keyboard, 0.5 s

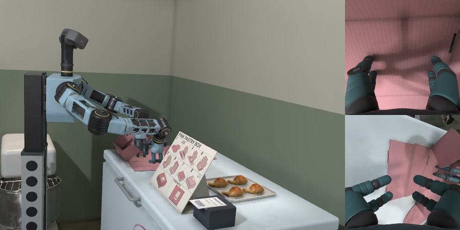R -72 553 1845, -23 85 47, -38 -52 77, 37, tips 18 -27 111, 19 27 111, -19 27 111, -19 -27 111. L -151 598 2120, 1 100 0, -22 0 98, 112, tips 18 66 131, 19 -66 131, -19 -66 131, -19 66 131. Base. Camera 612, 1 17 99, 100 -6 0

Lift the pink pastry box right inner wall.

R> a13 s31 e3 x1 L> d3 s27 e3 x12 thumb 0 -1 0 B 3 1 3.7
